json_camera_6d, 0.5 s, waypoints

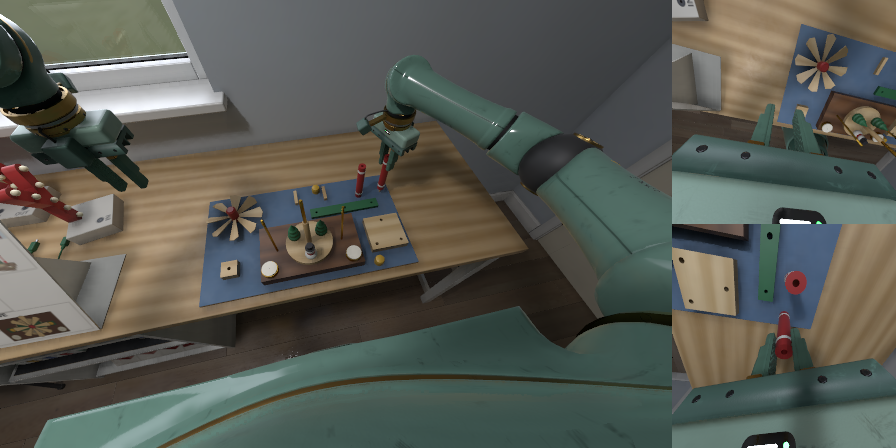R 138 -167 612, 0 52 86, -56 -71 43, 20. L -377 -77 410, 0 52 85, 98 -18 11, 26. Base. Camera 569, 0 -52 -85
{"right": {"position": [0.138, -0.167, 0.612], "rotation": [-0.828, 0.479, -0.290, -0.560, -0.708, 0.429], "gripper": 0.020}, "left": {"position": [-0.377, -0.077, 0.410], "rotation": [-0.209, -0.834, 0.511, 0.978, -0.179, 0.107], "gripper": 0.026}, "base": [0.000, 0.000, 0.000]}

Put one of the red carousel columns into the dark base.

{"right": {"position": [0.081, -0.156, 0.453], "rotation": [-0.824, 0.485, -0.293, -0.567, -0.705, 0.427], "gripper": 0.000}, "left": {"position": [-0.377, -0.077, 0.410], "rotation": [-0.209, -0.834, 0.510, 0.978, -0.180, 0.107], "gripper": 0.026}, "base": [0.000, 0.000, 0.000]}
